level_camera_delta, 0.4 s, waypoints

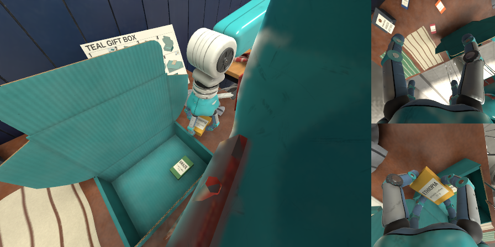R 45 316 247, -1 100 0, -56 0 -83, 70, tips 0 -44 123, 29 0 123, 0 39 123, -25 0 123. L -340 -72 150, 0 100 0, 53 0 85, 126, tips 0 73 123, 73 0 123, 0 -73 123, -73 0 123. Base. Head -58 52. Camera 450, 0 79 61, 100 0 0

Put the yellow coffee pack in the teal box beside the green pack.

R401520444500523501485t500509499i487500496m501487497r512500496 L500500500 B500500500 E501500
